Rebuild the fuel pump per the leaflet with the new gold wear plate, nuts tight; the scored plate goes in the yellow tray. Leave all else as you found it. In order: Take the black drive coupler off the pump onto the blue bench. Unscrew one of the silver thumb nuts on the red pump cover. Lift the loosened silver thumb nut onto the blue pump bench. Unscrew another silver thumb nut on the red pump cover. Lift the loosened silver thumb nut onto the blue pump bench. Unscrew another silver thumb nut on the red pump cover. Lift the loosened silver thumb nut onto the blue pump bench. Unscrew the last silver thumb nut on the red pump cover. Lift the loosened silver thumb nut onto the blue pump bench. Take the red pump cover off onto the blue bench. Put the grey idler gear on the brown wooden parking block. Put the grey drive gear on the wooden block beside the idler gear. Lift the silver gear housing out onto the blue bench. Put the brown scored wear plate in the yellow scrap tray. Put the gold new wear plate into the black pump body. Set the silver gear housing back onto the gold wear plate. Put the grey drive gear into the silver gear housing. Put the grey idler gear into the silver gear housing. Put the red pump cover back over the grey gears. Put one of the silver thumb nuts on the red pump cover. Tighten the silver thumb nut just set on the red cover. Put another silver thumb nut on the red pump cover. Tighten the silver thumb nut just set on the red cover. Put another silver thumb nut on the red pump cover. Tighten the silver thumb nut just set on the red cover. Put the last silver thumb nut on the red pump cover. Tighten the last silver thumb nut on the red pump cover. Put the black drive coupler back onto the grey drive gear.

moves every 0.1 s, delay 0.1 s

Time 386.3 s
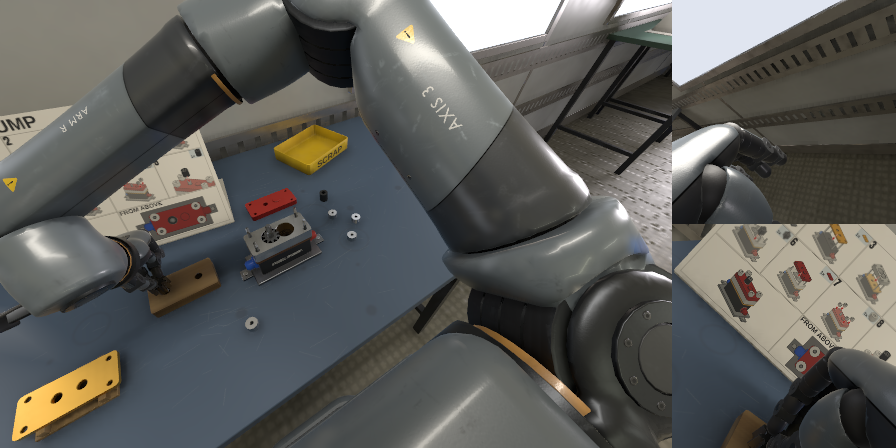C548 R416600306499600507448494585000t517538622i524555624m506556624r486543556e500510315 L343571211500600499598500478096t517513622i529394623m506393625r482393621e410578148

R500506499
R500507500
R501506500
R501503500
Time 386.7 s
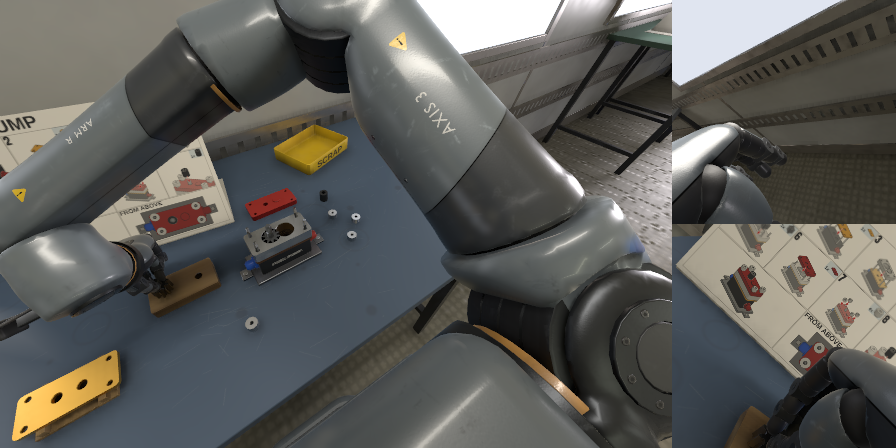C548 R416603306499600507448494585000t517538622i524555624m506556624r486543556e499511315 L343571211500600499598500478096t517513622i529394623m506393625r482393621e410578148

hold
R500500500
hold
Rt502517493i499490496m500489494
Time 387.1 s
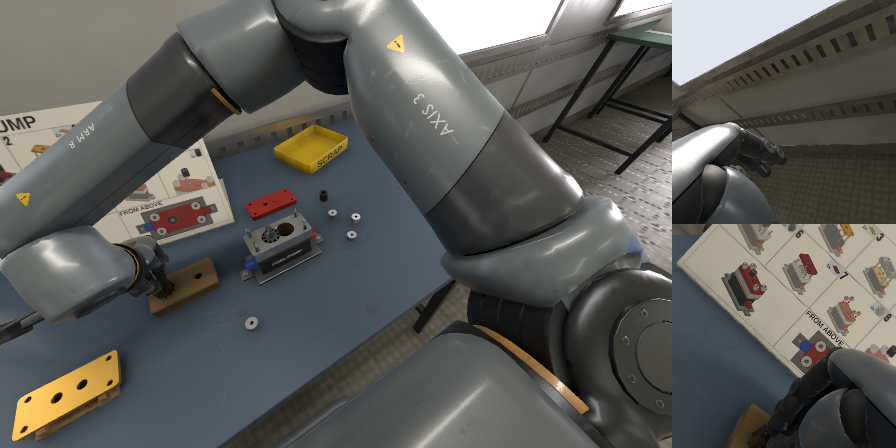C548 R416604305499600507448494585000t517538622i524555624m506556624r486543556e499512315 L343571211500600499598500478096t517513622i529394623m506393625r482393621e410578148

R500500500500501500500t501506498i500497499m500496498
Rt500499500i500501500m500501500
Rt500499500i500502500
R500498500500499500500t500499500i500502500m500502500
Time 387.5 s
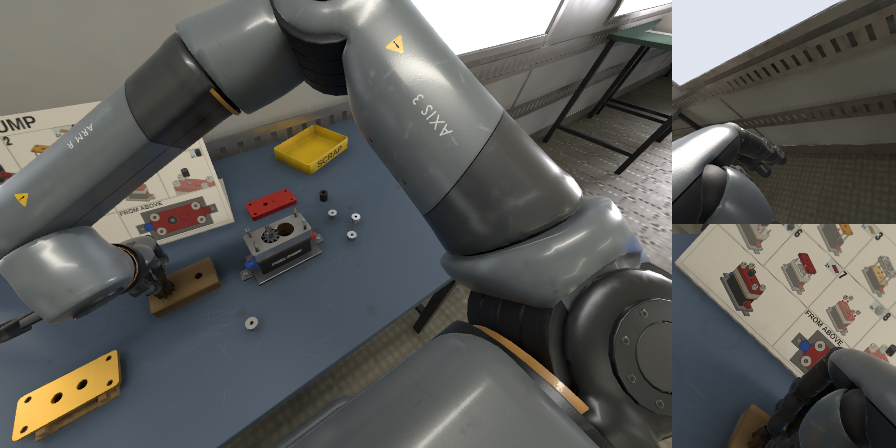C548 R416604306499600507449494586004t517537623i524556625m506557625r486543556e499512315 L343571211500600499598500478096t517513622i529394623m506393625r482393621e410578148

R500491500t500498500i500502500m500502500
R502482500t500495500i501506500m500506500r500499502
R507473503t500494500i501507500m500506499r500499505
R515469506499500499500i501505500m500504500r500499505
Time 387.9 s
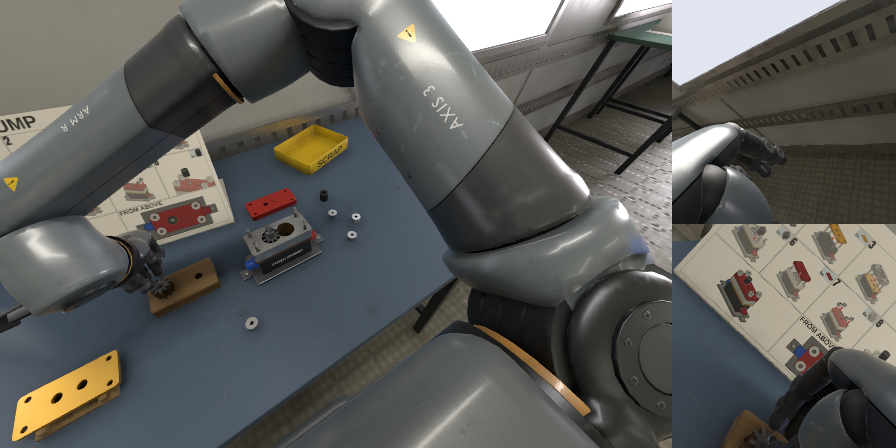C548 R417599306499600507448494585011t516533623i525560625m506561625r486542557e501510315 L343571211500600499598499478096t517513622i529394623m506393625r482393621e410578148

R529473512t500498501r500499505
R542478519498499500500r500499505
R552481524497499500500r500499505e562488514
R558483526
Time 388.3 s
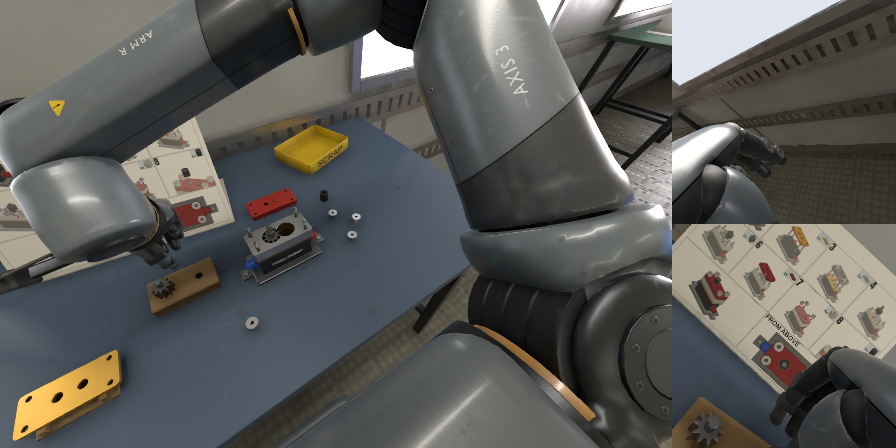C548 R431587312499600505447496585018t516530624i525564625m506564625r487541564e517503320 L343571211500600499598499478096t517513622i529394623m506393625r482393621e410578148

R559488526498500499500
R557495524497499499500
R549501521497499499500
R539503518
